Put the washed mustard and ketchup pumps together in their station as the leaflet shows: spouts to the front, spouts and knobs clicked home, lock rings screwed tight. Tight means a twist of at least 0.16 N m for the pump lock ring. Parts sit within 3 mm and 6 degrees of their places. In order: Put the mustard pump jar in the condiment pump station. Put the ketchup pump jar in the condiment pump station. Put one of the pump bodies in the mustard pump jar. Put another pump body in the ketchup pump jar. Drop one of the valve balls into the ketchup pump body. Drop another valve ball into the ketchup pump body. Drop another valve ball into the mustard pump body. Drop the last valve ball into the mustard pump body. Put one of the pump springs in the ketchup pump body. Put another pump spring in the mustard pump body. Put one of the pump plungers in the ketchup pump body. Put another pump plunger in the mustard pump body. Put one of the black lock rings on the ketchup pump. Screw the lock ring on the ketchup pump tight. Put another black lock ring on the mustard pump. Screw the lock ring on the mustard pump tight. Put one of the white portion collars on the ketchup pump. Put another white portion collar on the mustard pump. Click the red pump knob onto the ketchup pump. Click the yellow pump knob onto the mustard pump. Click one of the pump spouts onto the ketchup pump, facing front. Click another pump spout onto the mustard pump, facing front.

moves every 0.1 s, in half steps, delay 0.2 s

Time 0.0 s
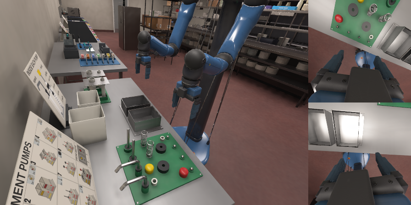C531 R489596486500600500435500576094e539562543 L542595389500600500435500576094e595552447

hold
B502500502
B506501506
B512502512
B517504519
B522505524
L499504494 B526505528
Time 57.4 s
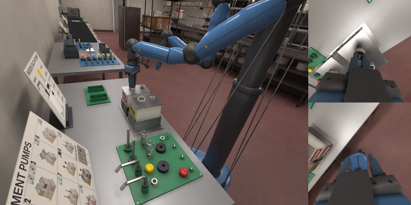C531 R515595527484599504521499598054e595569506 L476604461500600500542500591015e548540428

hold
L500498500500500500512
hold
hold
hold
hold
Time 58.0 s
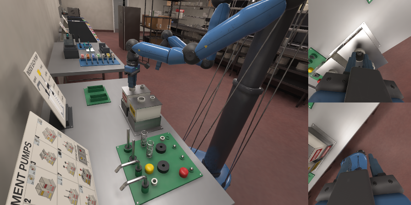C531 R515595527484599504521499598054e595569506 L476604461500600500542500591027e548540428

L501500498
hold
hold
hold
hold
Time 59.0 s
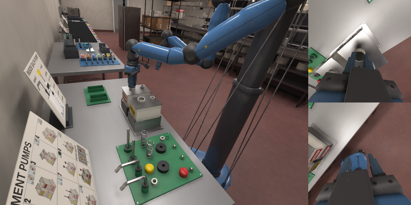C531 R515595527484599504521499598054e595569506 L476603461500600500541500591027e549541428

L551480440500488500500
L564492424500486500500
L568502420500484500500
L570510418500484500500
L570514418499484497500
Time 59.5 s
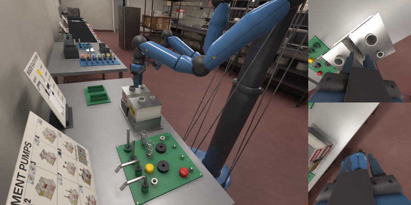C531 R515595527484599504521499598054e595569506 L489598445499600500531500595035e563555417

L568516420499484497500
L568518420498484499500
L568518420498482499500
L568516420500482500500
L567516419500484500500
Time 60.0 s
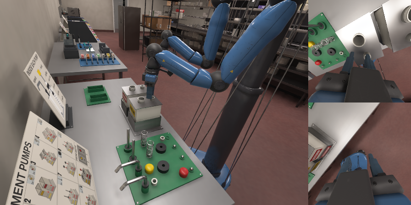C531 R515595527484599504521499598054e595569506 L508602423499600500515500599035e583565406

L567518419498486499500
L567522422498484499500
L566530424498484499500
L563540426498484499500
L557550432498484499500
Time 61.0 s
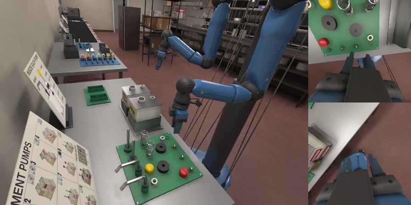C531 R515595527484599504521499598054e595569506 L539627387500600501485499599035e617568402

L502552497499494502500
L500526500
hold
hold
L500500500
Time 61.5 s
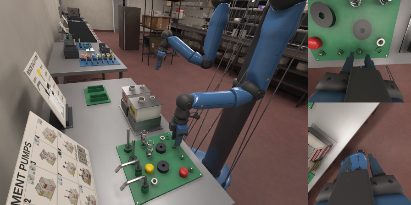C531 R515595527484599504521499598054e595569506 L540639385500600500480500598035e617568402

hold
hold
hold
L500514500
L500528500
L500534500
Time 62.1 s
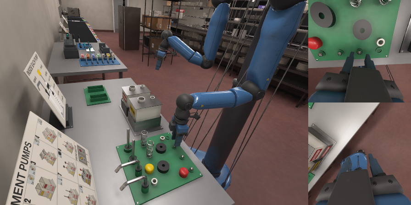C531 R515595527484599504521499598054e595569506 L540639385499600500480500598035e617568402

L500530500
L500518500
hold
hold
hold
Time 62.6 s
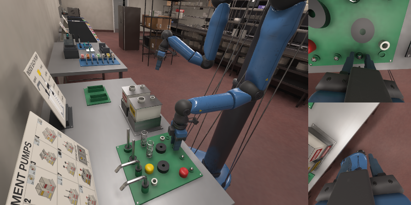C531 R515595527484599504521499598054e595569506 L540646385500600500480500598035e616568402

L501500498500500500475
hold
L500500500
hold
hold
hold
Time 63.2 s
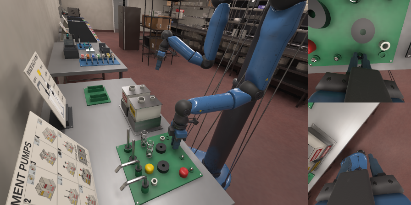C531 R515595527484599504521499598054e595569506 L540646385499600500480500598015e616568402

hold
L500500500500500500495
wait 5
L499478502
L497454505500504500500
L490434520501510498500
L481424535501516498500
L470420548500518500500
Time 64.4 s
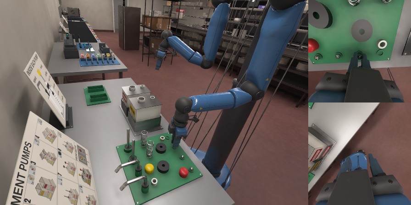C531 R515595527484599504521499598054e595569506 L539640386500600500482500598015e617568402

L467422557500518500500
L465424561501518498500
L461428563501518498500
L458436568500518500500
L456442574500520500500
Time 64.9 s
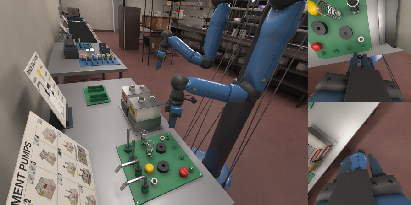C531 R515595527484599504521499598054e595569506 L531618400500600500499500600015e609569400

L454450578501520498500
L452458581503518499500
L451464583502518501500
L452470585500518500500
L451478587500518500500
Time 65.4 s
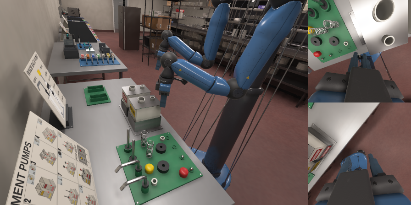C531 R515595527484599504521499598054e595569506 L519604421500600500517500599015e592567405

L448482588502518501500
L448486588502518501500
L448490588502518501500
L448494588500520500500
L451498587500518500500
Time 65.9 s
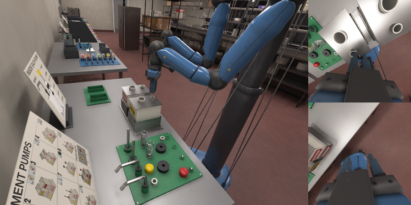C531 R515595527484599504521499598054e595569506 L504599445500600499534500594015e574560416

L453506584502516501500
L457516572502516501500
L472526546502512501500
L486530522502506501500
L497520505502504501500
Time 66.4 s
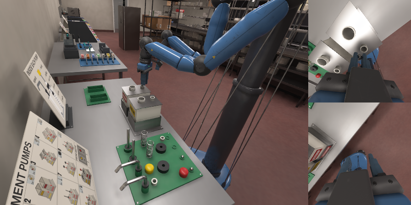C531 R515595527484599504521499598054e595569506 L492601467501600499548500588015e560550428

L500506500
hold
hold
hold
hold
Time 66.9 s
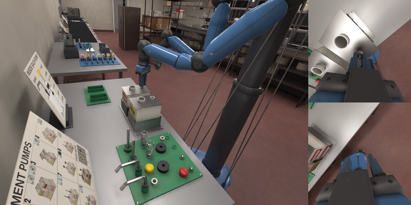C531 R515595527484599504521499598054e595569506 L491605469500600500551500586015e560549429

hold
hold
L501500498
hold
hold
hold
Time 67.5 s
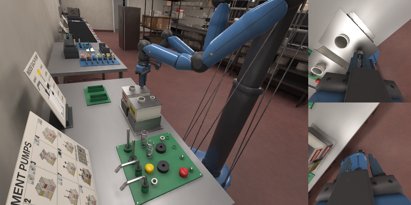C531 R515595527484599504521499598054e595569506 L491605468500600500550500586015e560549428

L501498498500500500512
hold
hold
L500500500
hold
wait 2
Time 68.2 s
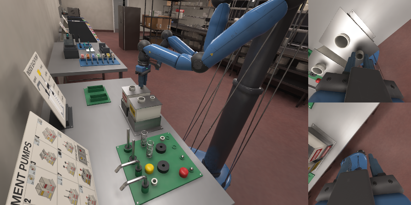C531 R515595527484599504521499598054e595569506 L491605468500600500550500586027e560549428

hold
hold
hold
hold
L502480497500496500508
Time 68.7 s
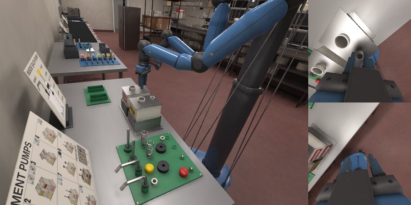C531 R515595527484599504521499598054e595569506 L491605468500600500550500586027e560549428

L504464486500494500500
L515466457500488500500
L525478429500482500500
L530490410500480500500
L532500402500478500500
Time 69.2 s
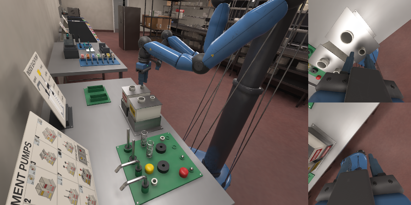C531 R515595528484599504521500598054e595569506 L493599462500600500544500590035e564554423

L534508399498478499500
L533512401498478499500
L532514402498476499500
L534516403498476499500
L535518402500478500500
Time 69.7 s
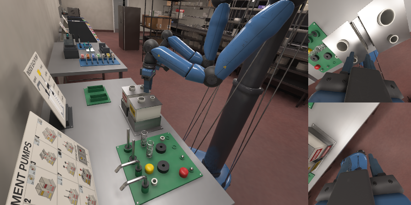C531 R515595527484599504521499598054e595569506 L502600435500600500525500597035e577562410

L537518403500478500500
L539522407498478499500
L543524409498478499500
L547528414498478499500
L552532417500478500500
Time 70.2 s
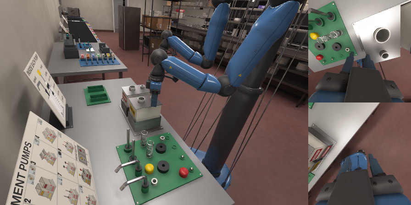C531 R515595527484599504521499598054e595569506 L512605409500600500503500600035e591567401

L554536421500478500500
L558540425498476499500
L564546431498476499500
L567550438497478501500
L566552442497478501500
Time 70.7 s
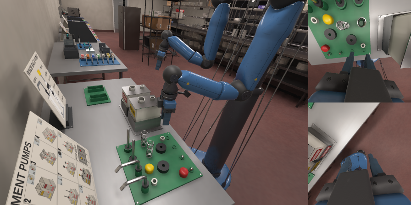C531 R515595527484599504521499598054e595569506 L527615387500600501481499598035e606569400

L565556444498478499500
L559562450500478500500
L552564457500480500500
L534558472498486499500
L515546488498492499500
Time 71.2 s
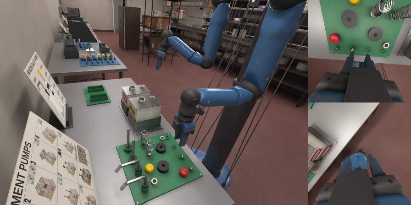C531 R515595527484599504521499598054e595569506 L544631372500600501461499592035e617568405

L504526498
hold
L500500500
hold
hold
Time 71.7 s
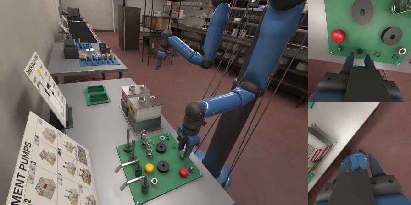C531 R515595527484599504521499598054e595569506 L547639369500600500456500590035e617568405

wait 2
L500514500
L500530500499498502500
L498534499
L500530500500500500500
L500518500
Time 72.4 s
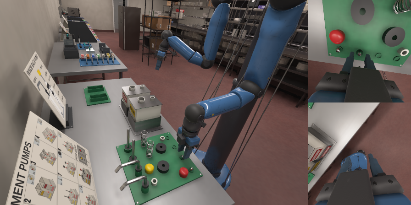C531 R515595527484599504521499598054e595569506 L547643369500600500456500590035e617568405

hold
hold
hold
L500498500500500500475
hold
hold
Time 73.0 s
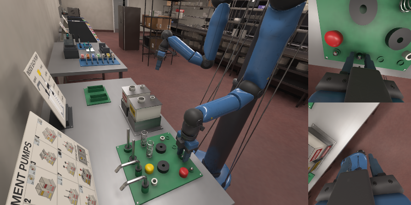C531 R515595527484599504521499598054e595569506 L547646369500600500456500590035e616568405

hold
hold
hold
hold
L500500500500500500495
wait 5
L499480502500502500500
L494458506500506500500
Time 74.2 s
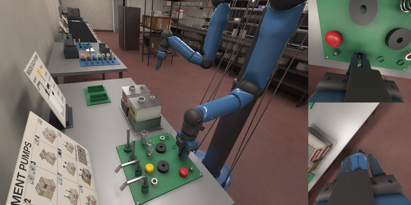C531 R515595527484599504521499598054e595569506 L547646369500600500456500590015e616568404

L478442524500512500500
L462436542500516500500
L450438554500520500500
L443444561501522498500
L439448564501522498500
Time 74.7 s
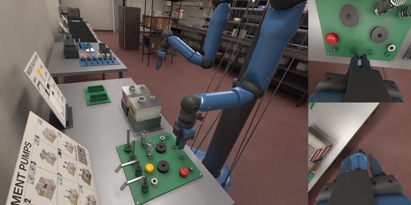C531 R515595527484599504521499598054e595569506 L540631377500600499467501594015e616568403

L437450564502520501500
L437452567502520501500
L437452567503522499500
L437452567501522498500
L437454567500522500500
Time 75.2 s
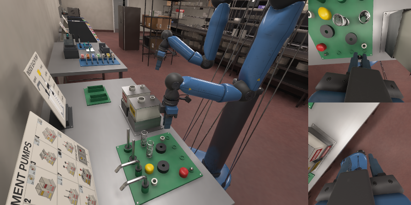C531 R515595527484599504521499598054e595569506 L523618395500600500487500599015e602568400

L437454567502522501500
L438456565502520501500
L436456566500520500500
L437458567500522500500
L438466565502520501500
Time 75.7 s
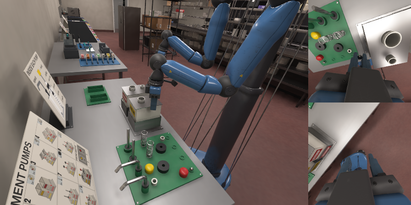C531 R515595527484599504521499598054e595569506 L505605413500600499507501600015e583565404

L443476561502518501500
L459496543500514500500
L478514524500508500500
L492514509502504501500
L499504502
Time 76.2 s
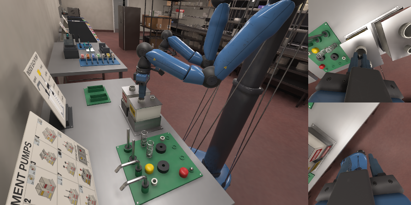C531 R515595527484599504521499598054e595569506 L493602427500600499522500598015e569559410

hold
hold
hold
hold
hold
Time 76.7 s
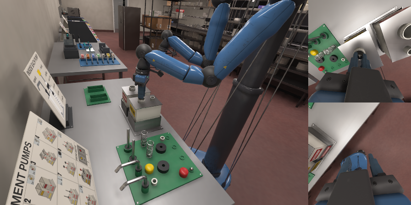C531 R515595527484599504521499598054e595569506 L492603427500600500522500597015e569559409

hold
L500506500
L500512500
hold
hold
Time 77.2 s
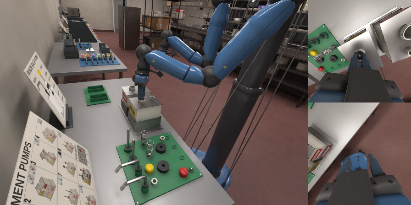C531 R515595527484599504521499598054e595569506 L492604427500600500522500597015e569559410

hold
L501500498500500500512
hold
hold
hold
hold
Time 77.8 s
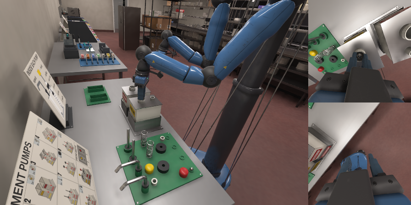C531 R515595527484599504521499598054e595569506 L492604427500600500522500597027e569559409

hold
hold
hold
hold
hold
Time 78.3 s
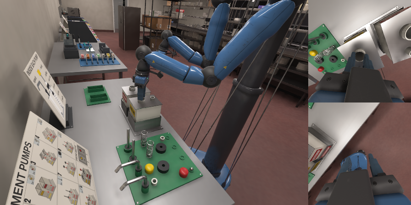C531 R515595527484599504521499598054e595569506 L492604427500600500522500597027e569559409

hold
L502482497500498500508
L509466489500496500500
L527474467500492500500
L549494443500486500500
